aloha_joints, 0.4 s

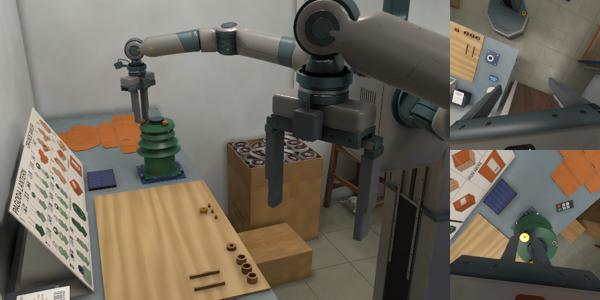R joints 102 63 -111 57 -80 85 44, 619 -685 229, 0 0 -100, -79 -62 0, 29. L joints 126 72 -100 106 -72 110 -111, 478 477 438, 0 0 -100, -54 84 0, 128. Torso joints 765. Base. Camera 748 1001 770, -24 -90 -38, -96 27 -2
[2.200, 1.262, -1.737, 1.858, -1.260, 1.924, -1.929, 1.00, 1.784, 1.104, -1.934, 0.995, -1.395, 1.480, 0.773, 0.22, 0.765, 0.000, 0.000, 0.000]

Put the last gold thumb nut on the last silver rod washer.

[2.201, 1.263, -1.737, 1.859, -1.259, 1.924, -1.929, 1.00, 1.853, 1.132, -1.924, 1.095, -1.419, 1.542, 0.803, 0.22, 0.765, 0.000, 0.000, 0.000]
